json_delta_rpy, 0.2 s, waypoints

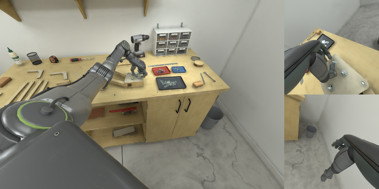R 688 -495 974, 0 0 -100, 100 0 0, 114, tips 18 -13 147, 25 124 148, 5 125 149, -15 125 145, -33 123 122. L 739 529 969, 0 0 -100, -41 91 0, 10, tips 21 -36 128, 21 -76 130, 7 -51 89, -11 -48 79, -25 -47 71. Camera 124 49 1545, 58 42 -70, 59 -81 0

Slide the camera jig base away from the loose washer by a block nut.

{"right": {"position": {"x": -0.2, "y": -0.1, "z": 0.1}, "rotation": {"roll": 0.0, "pitch": -0.1, "yaw": 0.0}}, "left": {"position": {"x": -0.7, "y": 0.1, "z": -9.9}, "rotation": {"roll": 0.2, "pitch": -0.2, "yaw": 0.2}, "thumb": {"thumb_x": 0.1, "thumb_y": 0.3, "thumb_z": 0.1}, "middle": {"middle_x": 0.0, "middle_y": -0.1, "middle_z": 0.2}, "ring": {"ring_x": 0.0, "ring_y": 0.0, "ring_z": 0.2}, "little": {"little_x": 0.3, "little_y": 0.0, "little_z": 0.0}}}
